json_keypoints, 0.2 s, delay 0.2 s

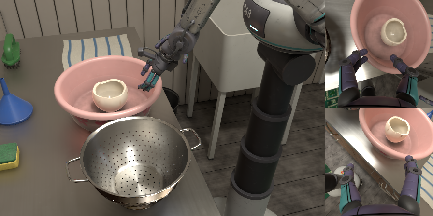R 256 -203 136, 64 42 -64, 70 -66 28, 83, tips 0 -50 96, 8 49 97, -8 49 97. L 380 -36 167, 50 -32 -80, -23 -94 23, 38, tips 0 25 96, 8 -24 97, -8 -24 97. Camera 525 685 665, -21 -75 -63, -97 26 1
{"right": {"points": [179.1, -253.3, 213.5, 219.7, -169.4, 122.0, 292.3, -237.1, 150.3], "thumb": [0.0, -49.8, 96.1], "index": [7.6, 49.0, 96.9], "middle": [-7.6, 49.0, 96.9]}, "left": {"points": [319.5, 2.7, 263.8, 372.9, -63.3, 174.2, 386.3, -8.4, 160.6], "thumb": [0.0, 25.2, 95.9], "index": [7.6, -24.2, 96.7], "middle": [-7.6, -24.2, 96.7]}}

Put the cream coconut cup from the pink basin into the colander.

{"right": {"points": [178.9, -252.8, 213.6, 219.5, -168.9, 122.1, 292.1, -236.6, 150.5]}, "left": {"points": [336.1, -33.6, 252.3, 391.8, -96.0, 161.4, 401.0, -40.0, 147.4], "thumb": [0.0, 25.4, 96.3], "index": [7.6, -24.6, 96.7], "middle": [-7.6, -24.6, 96.7]}}
